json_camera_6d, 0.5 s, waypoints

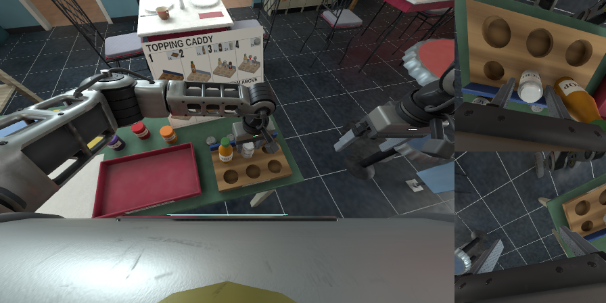R 350 -13 391, 0 47 88, -100 0 0, 110. L 73 -15 524, 0 47 88, -97 20 -11, 57. Base. Head 0 62. Camera 530, 0 -47 -88
{"right": {"position": [0.350, -0.013, 0.391], "rotation": [0.000, 0.882, -0.471, -1.000, 0.000, -0.001], "gripper": 0.110}, "left": {"position": [0.073, -0.015, 0.524], "rotation": [0.232, 0.860, -0.454, -0.973, 0.205, -0.110], "gripper": 0.057}, "base": [0.000, 0.000, 0.000], "head": [0.000, 1.081]}

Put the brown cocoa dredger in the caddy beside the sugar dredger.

{"right": {"position": [0.304, -0.047, 0.416], "rotation": [0.029, 0.882, -0.470, -1.000, 0.023, -0.018], "gripper": 0.092}, "left": {"position": [0.072, -0.046, 0.466], "rotation": [0.228, 0.859, -0.457, -0.974, 0.201, -0.108], "gripper": 0.057}, "base": [0.000, 0.000, 0.000], "head": [0.000, 1.081]}
